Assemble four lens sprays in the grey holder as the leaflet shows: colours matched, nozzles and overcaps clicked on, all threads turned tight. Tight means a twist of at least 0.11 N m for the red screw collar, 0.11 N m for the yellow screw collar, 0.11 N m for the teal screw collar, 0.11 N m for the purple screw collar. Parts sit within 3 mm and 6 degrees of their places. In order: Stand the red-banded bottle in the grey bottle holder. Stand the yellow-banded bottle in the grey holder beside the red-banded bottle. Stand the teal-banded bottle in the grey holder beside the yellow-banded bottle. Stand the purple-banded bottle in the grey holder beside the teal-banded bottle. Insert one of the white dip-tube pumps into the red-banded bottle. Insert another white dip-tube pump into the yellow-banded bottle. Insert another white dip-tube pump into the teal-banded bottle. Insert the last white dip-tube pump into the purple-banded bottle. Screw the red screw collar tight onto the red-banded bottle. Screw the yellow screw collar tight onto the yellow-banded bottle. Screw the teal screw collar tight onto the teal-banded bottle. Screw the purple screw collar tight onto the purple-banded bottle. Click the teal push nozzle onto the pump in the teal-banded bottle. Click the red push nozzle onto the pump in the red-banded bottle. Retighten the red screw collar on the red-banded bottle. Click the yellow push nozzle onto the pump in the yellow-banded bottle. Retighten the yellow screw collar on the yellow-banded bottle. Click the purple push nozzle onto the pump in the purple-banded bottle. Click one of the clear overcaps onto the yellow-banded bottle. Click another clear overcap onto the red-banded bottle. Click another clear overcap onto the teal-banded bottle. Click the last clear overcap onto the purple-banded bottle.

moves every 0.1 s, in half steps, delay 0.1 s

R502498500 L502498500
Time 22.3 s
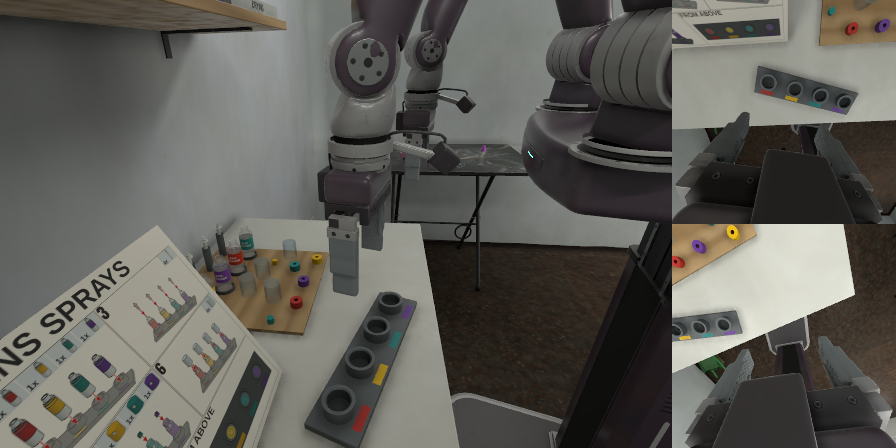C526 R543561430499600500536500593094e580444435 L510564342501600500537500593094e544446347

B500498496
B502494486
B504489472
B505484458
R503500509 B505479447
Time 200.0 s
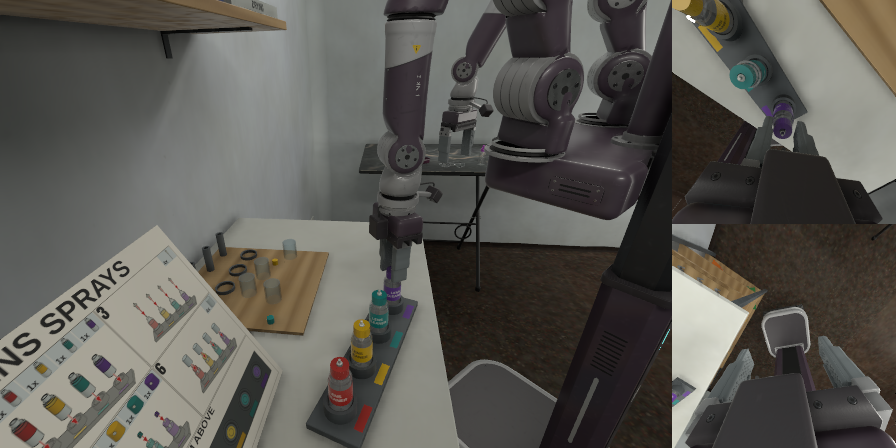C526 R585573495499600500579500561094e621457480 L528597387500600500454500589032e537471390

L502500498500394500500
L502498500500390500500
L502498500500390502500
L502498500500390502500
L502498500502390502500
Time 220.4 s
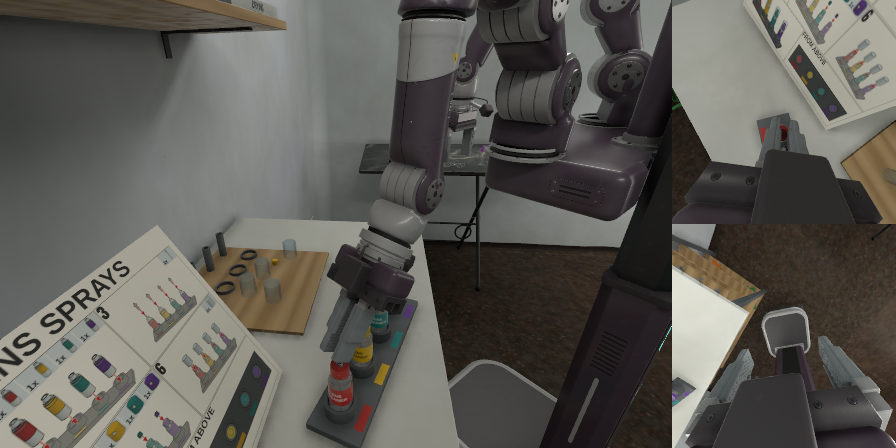C526 R585573495499600500579500561094e619456481 L501589331457582462435500576013e537474363

L502502500
L502506500
L502506500
L502506500
L502512500
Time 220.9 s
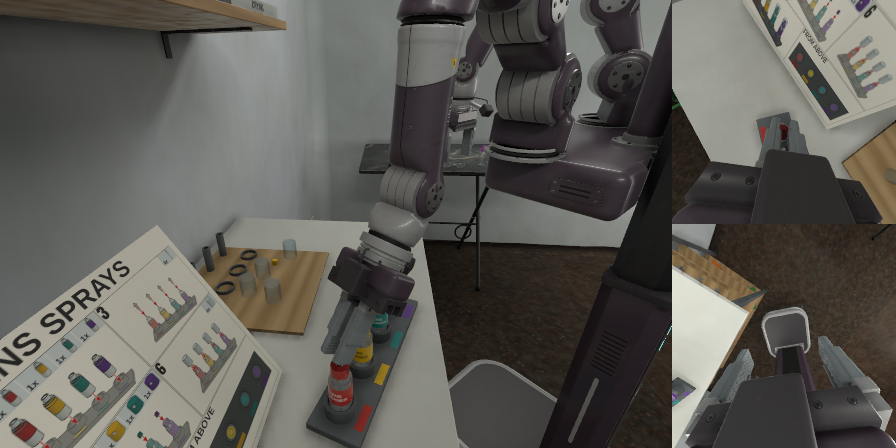C526 R585573495499600500579500561094e619456481 L501590331457582462435500576013e537475362

L502520500
L503526503
L503530503
hold
hold
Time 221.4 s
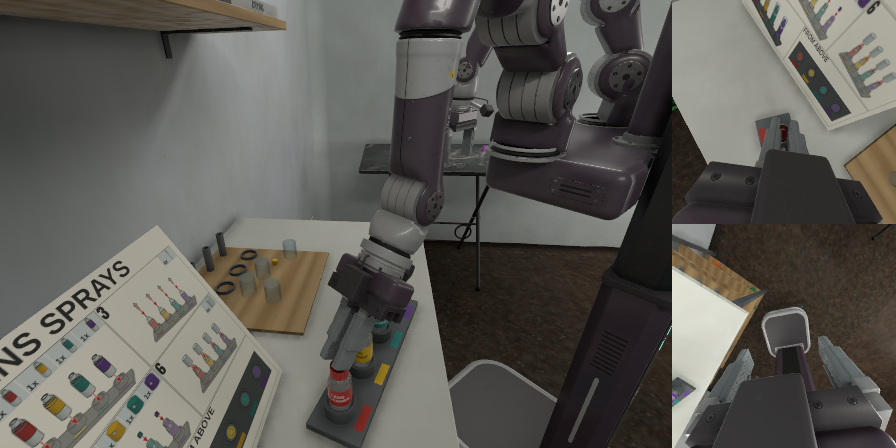C526 R585573495499600500579501561094e619456481 L501593331455581461435500576013e536478361

L504506501
L503490503
L502486500
L502484500
hold
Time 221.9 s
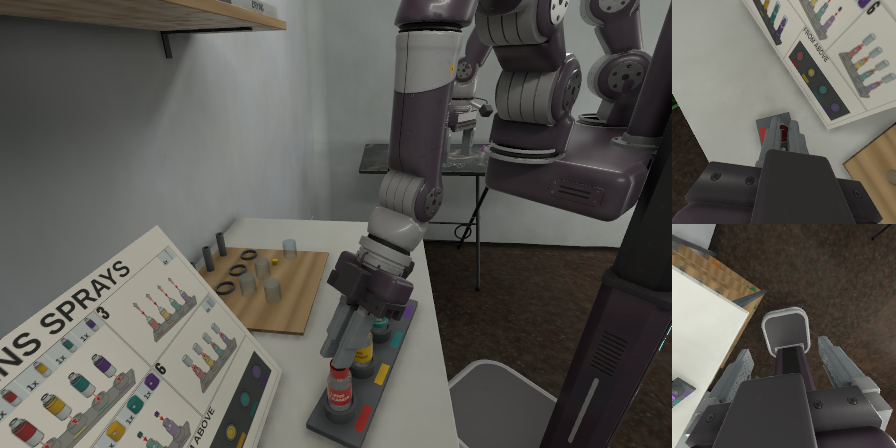C526 R585573495499600500579500561094e619456481 L501592331457582462435500576013e537476362

hold
hold
hold
hold
hold
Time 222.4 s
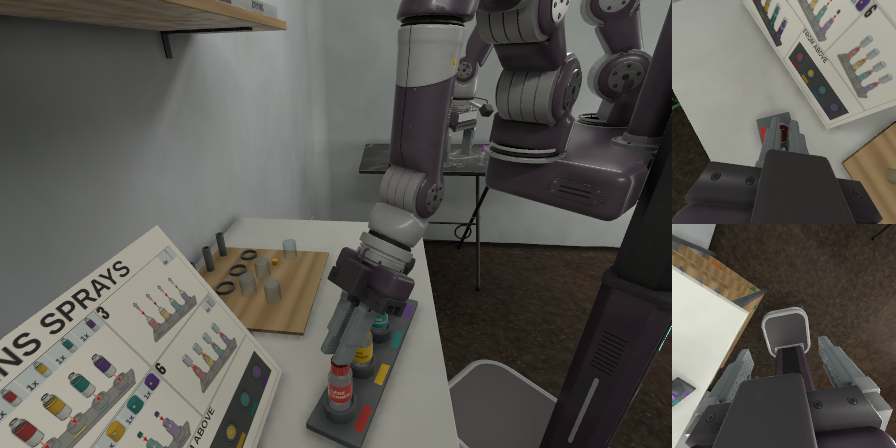C526 R585573495499600500579500561094e619456481 L501591331457582462435500576013e537475362

L502502500
L502506500
L502506500
L502502500500500500519
hold
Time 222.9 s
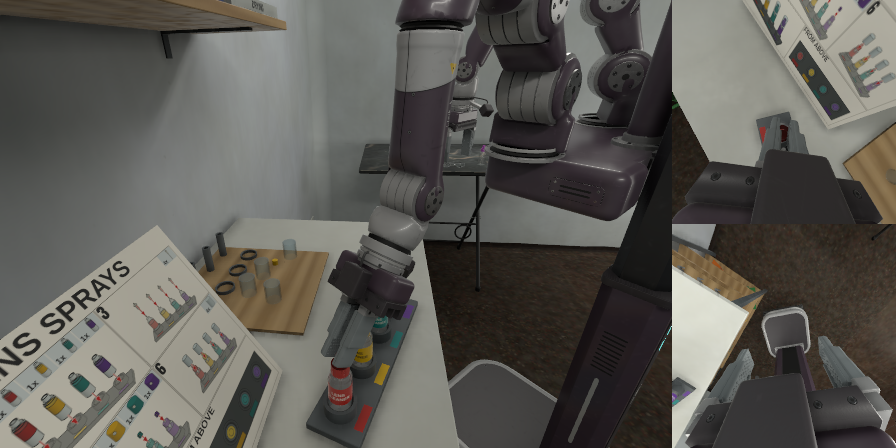C526 R585573495499600500579500561094e619456481 L501592331457582462435500576013e536476362

hold
hold
L502500500500492500500
L503510497500456502500
L507522495500418502500
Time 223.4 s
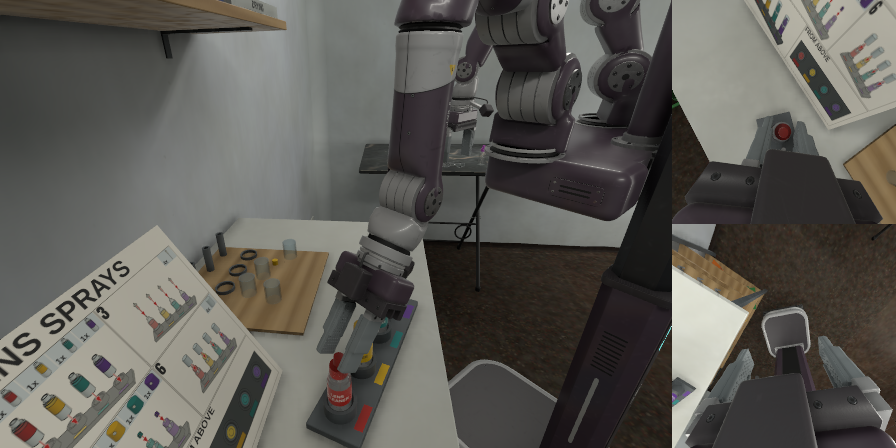C526 R585573495499600500579500561094e619456481 L501592331458582461433500574032e536477362

L509518498500404500500
L508506502500406500500
L509500504502412500500
L511500506502422500500
L509500506502440500484
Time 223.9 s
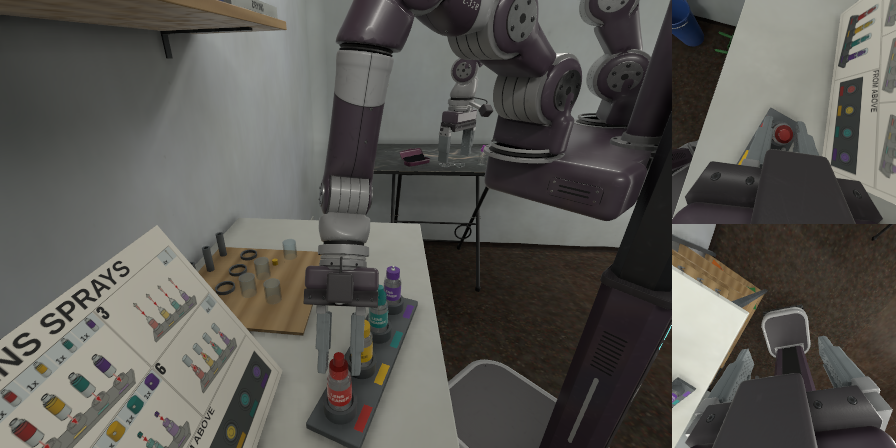C526 R585573495499600500579500561094e619456481 L502595330499582442400500501032e523482373

L505500505500468498500
hold
hold
L502500498500512502500
L501508496500538502500
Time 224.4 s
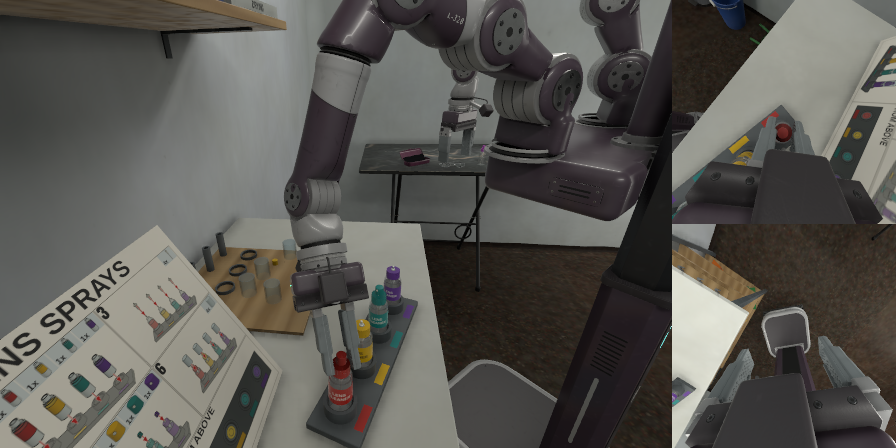C526 R585573495499600500579500561094e619456481 L503596330516582444404500474024e520485375

L497514495500562500500
L497516497500578498500
L498518500501586496500
Re502500500 L500518502501592494500e535502442
L499518504503598495500
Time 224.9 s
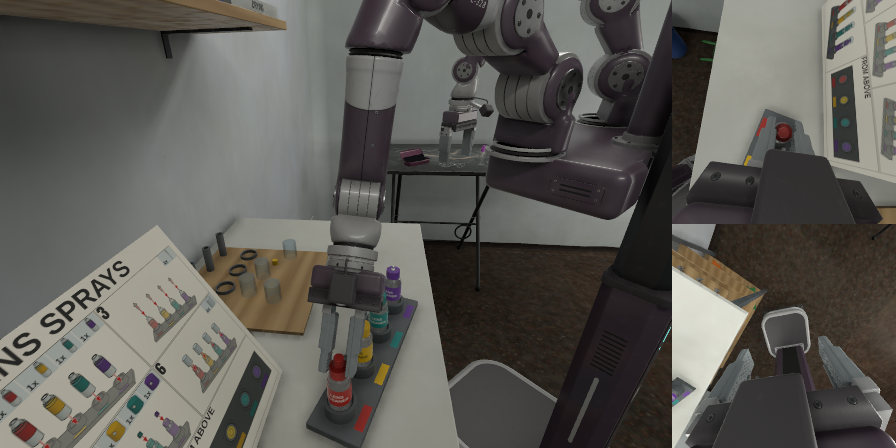C526 R585573496499600500579501561094e619456481 L501596330480581444405499532024e526483370

L497518503503602495500
L499516506501602496500
L501506506501572496500
L503494503
L502490500498506498500
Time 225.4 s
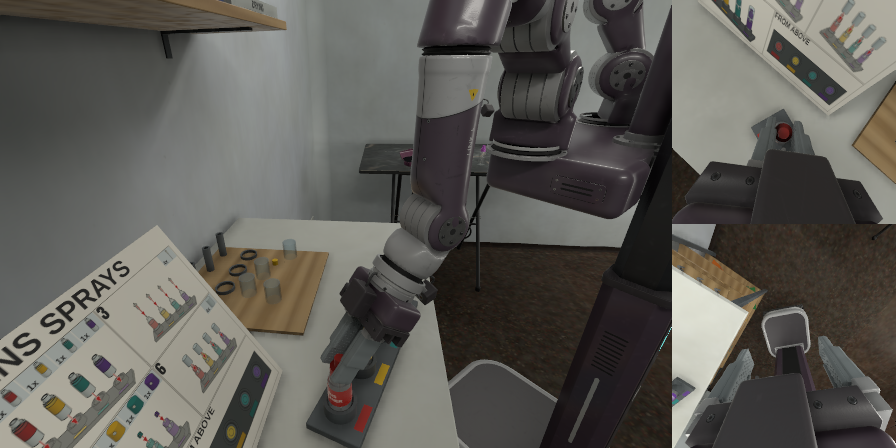C526 R586573495499600500579500561094e619456481 L500597332446581479462499592024e540482353

hold
L503494503
hold
hold
L502504500
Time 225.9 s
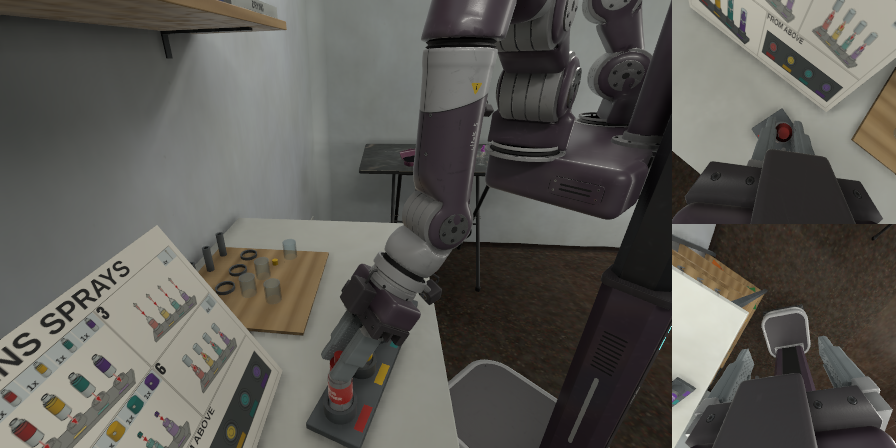C526 R585573495499600500579500561094e620456481 L501596332446582479464500593024e541480353

L502506500
hold
L502500500500500500510
L502500500500500500508
hold
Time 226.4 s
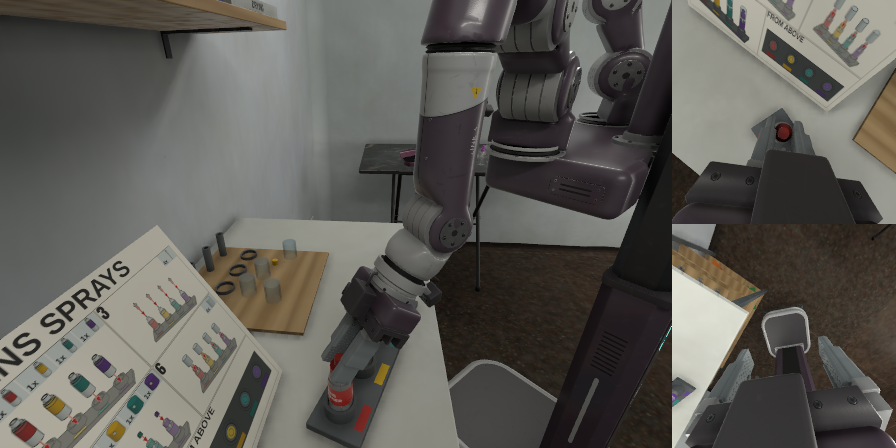C526 R585573495499600500579500561094e620456481 L501597332446582480464500593034e540481353

hold
L502492500
L502470500
L499448506
L489440530500498498500
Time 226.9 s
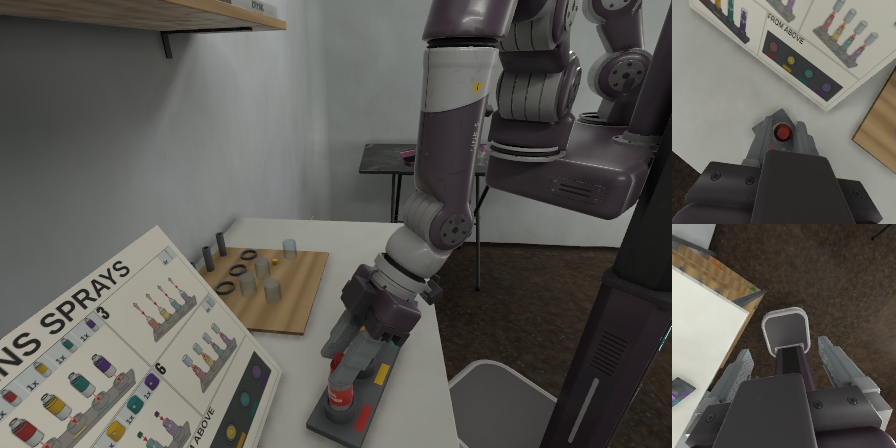C526 R585573495499600500579500561094e620456481 L501594331446582480464500593032e541479354

L478446555501496496500
L469472575503488495500
L463500584505478495500
L467512579503472495500
L473512568504468493500
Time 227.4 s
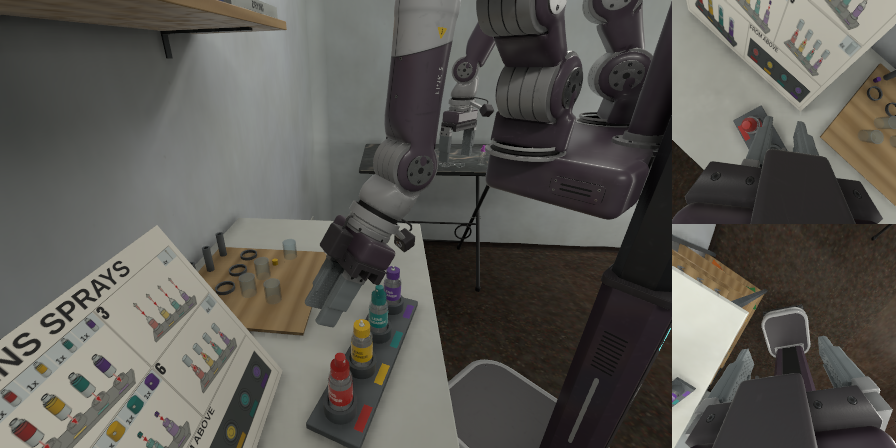C526 R585573495499600500579500561094e619456481 L494585347451584476455500589032e536469370

L479510561505466495500
L481508557505464495500
L482508553505464495500
L480510553507464497494
L480510553507464497500
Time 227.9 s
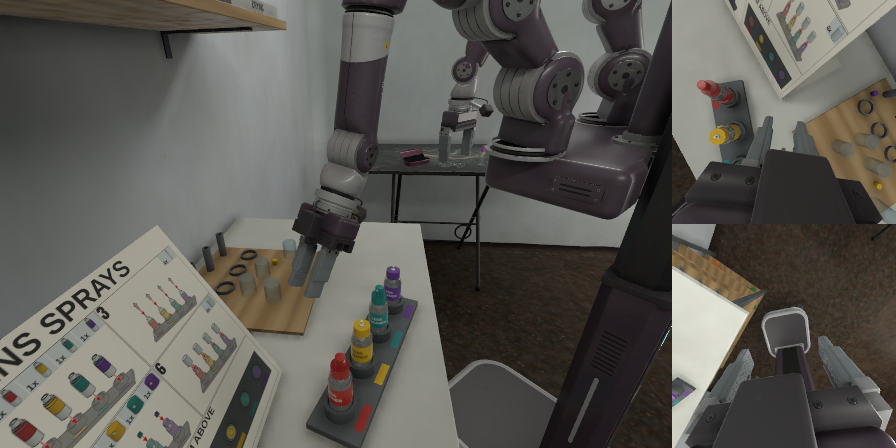C526 R585573495499600500579500561094e620456481 L488588364466588465429500571032e525471389

L481510557507466495500
L477512567509466496500
L473514576509468496500
L469514585511482494500
L468516593513498495500
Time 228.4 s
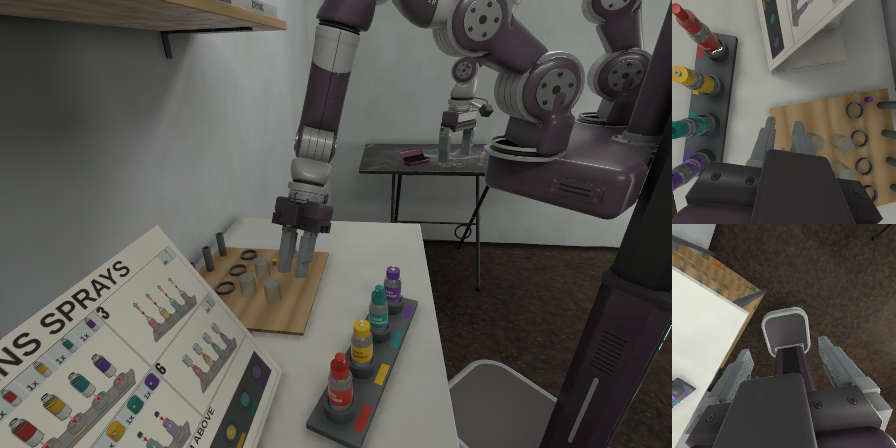C526 R585573495499600500579500561094e620456481 L480592381481591462410500544026e518475404

L465516595511512494500
L461516594511520494500
L461516594511524496500
L461518594509524496500
L463518588509522496500
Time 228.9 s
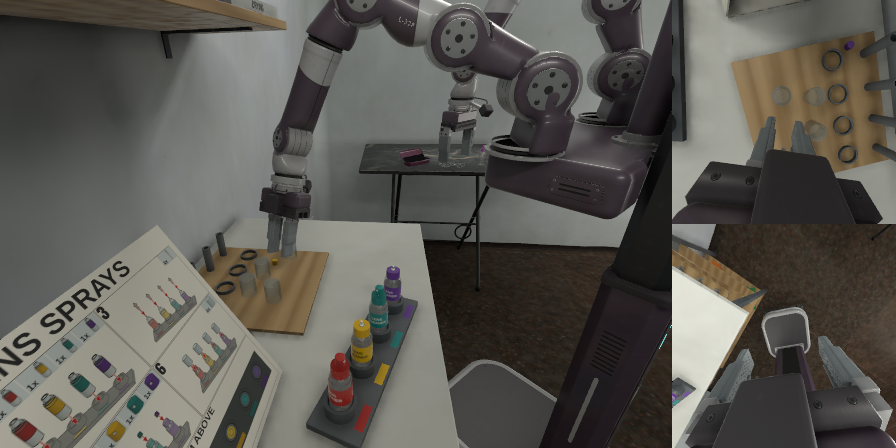C526 R585573495499600500579500561094e620456481 L470597408483595473416500554026e515483417

L469520579507518497500
L477524559504512499500
L486524536504508499500
L495516513502504500500
hold
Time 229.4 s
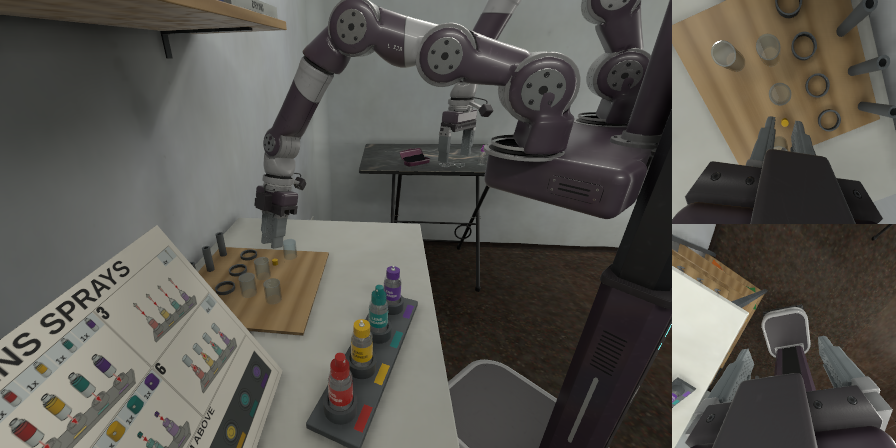C526 R585573495499600500579500561094e620456481 L462603427483597480425501566026e513493427

hold
hold
hold
hold
L500512498
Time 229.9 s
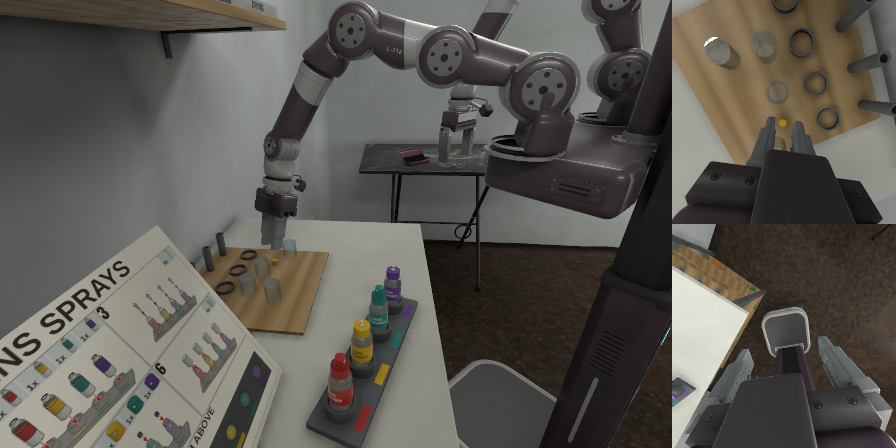C526 R585573495499600500579500561094e620456481 L461604427483597481425500566026e513494427

L500528498
L500536498
L498536498
L500532498
L502524500
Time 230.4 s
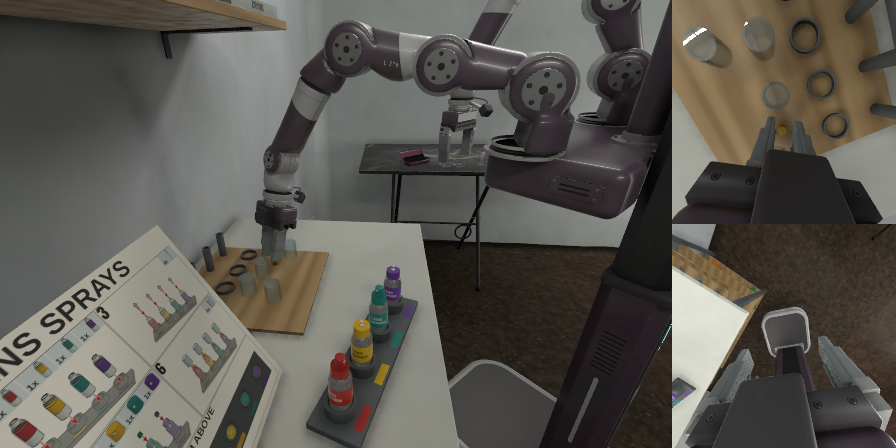C526 R585573495499600500579500561094e620456481 L461613427483597480425500566026e511501427

L502512500
L504506501
L502500500
hold
L502496498
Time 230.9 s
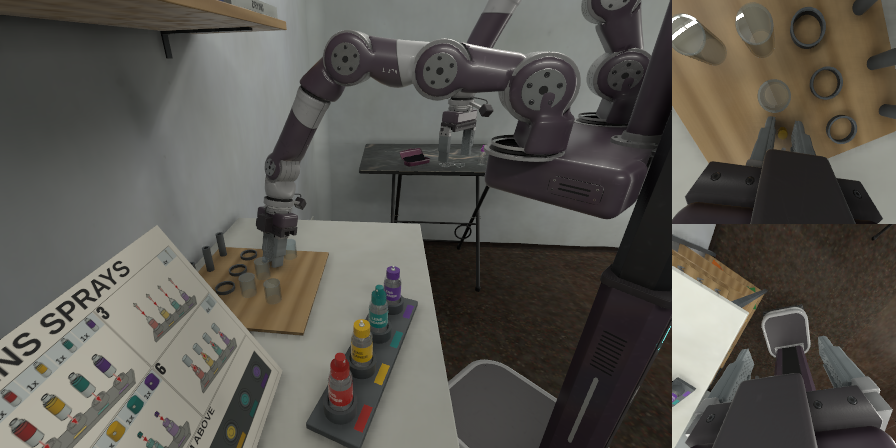C526 R585573495499600500579500561094e620456481 L461616427483597481425500566026e510504427

L502496498500500500481
hold
hold
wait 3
L505470497
L510442490500498500500
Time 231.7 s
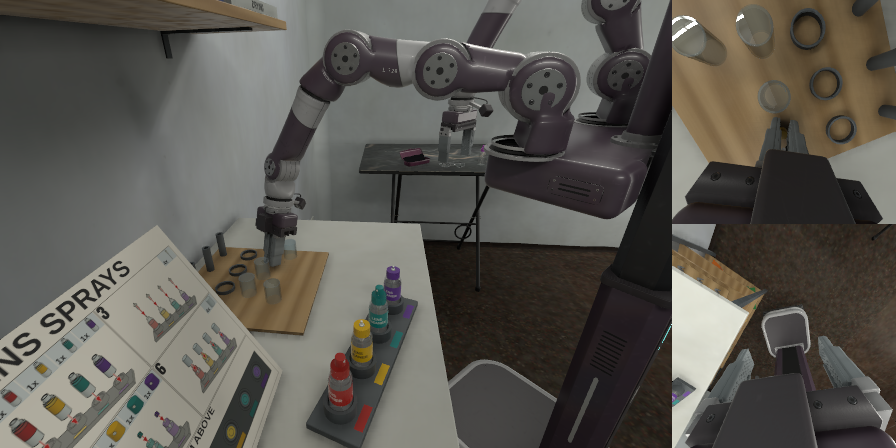C526 R585573495499600500579500561094e620456481 L460616427483597481425500566013e510504427

L525430469500492500500
L538432445500488500500
L549446425500484500500
L557462414498480498500
L561474409498476498500
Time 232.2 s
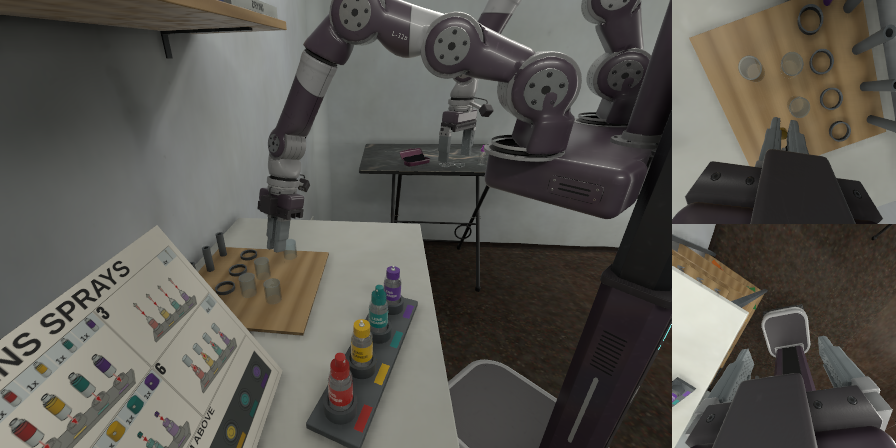C526 R585573495499600500579500561094e620456481 L467600416483597480420499560013e514486420

L563480407498476500500
L563482407498484500500
L561482409498496500500
L561482407498510500500
L561482409498524500500
